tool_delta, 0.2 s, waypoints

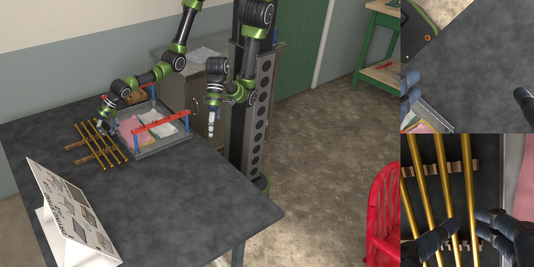R -455 1053 1397, -10 99 -7, 82 13 55, 17, tips 0 -17 145, 12 16 147, -12 16 147. L 51 840 1162, 0 100 0, -18 0 -98, 113, tips 0 66 146, 12 -64 146, -12 -64 147. Base. Camera 1918, 0 61 80, 100 0 0

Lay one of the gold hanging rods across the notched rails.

R500503512500500500499t500501500i500500499m500499500 L500500500500500500500t500499500i500500501m500500500 B500500500
